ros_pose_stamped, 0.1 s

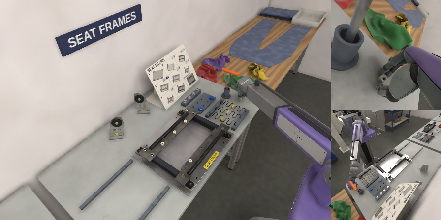R 616 -563 18, 0 0 -100, 15 -99 0, 21, tips 15 28 122, 24 64 123, 7 66 123, -9 31 78, -18 32 70. Base. Camera 271 643 999, 48 -56 -68, -79 -62 -4
pose: {position: {x: 0.6158, y: -0.5625, z: 0.0181}, orientation: {x: -0.997, y: -0.074, z: 0.001, w: 0.002}}
gripper: {position: 0.0215}
thumb: {thumb_x: 0.0149, thumb_y: 0.0283, thumb_z: 0.1220}
index: {index_x: 0.0242, index_y: 0.0639, index_z: 0.1228}
middle: {middle_x: 0.0066, middle_y: 0.0657, middle_z: 0.1229}
ring: {ring_x: -0.0090, ring_y: 0.0314, ring_z: 0.0783}
little: {little_x: -0.0182, little_y: 0.0322, little_z: 0.0699}
base: {forward: 0.0000, left: 0.0000, turn_left: 0.000}

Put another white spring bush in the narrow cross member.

pose: {position: {x: 0.6158, y: -0.5626, z: 0.0182}, orientation: {x: -0.997, y: -0.075, z: 0.001, w: 0.002}}
gripper: {position: 0.0140}
thumb: {thumb_x: 0.0149, thumb_y: 0.0323, thumb_z: 0.1220}
index: {index_x: 0.0242, index_y: 0.0591, index_z: 0.1224}
middle: {middle_x: 0.0066, middle_y: 0.0607, middle_z: 0.1229}
ring: {ring_x: -0.0091, ring_y: 0.0312, ring_z: 0.0776}
little: {little_x: -0.0177, little_y: 0.0327, little_z: 0.0707}
base: {forward: -0.0002, left: 0.0000, turn_left: 0.000}
